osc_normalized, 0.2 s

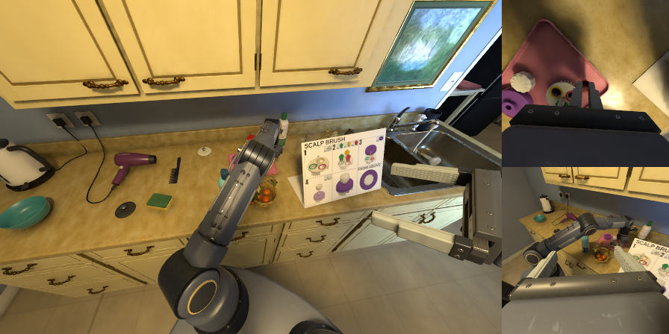R 278 -98 1382, 26 89 -38, 96 -27 4, 110. L 686 222 969, 9 -2 -100, -26 -96 0, 11. Base. Head 25 46. Camera 46 34 1595, 63 30 -72, 43 -90 0

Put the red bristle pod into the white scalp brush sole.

[-0.002, -0.001, 0.000, 0.000, 0.000, 0.000, -1.00, -0.023, 0.022, 0.076, 0.003, -0.003, -0.163, 0.86, 0.000, 0.000, 0.000, 0.000, 0.000]
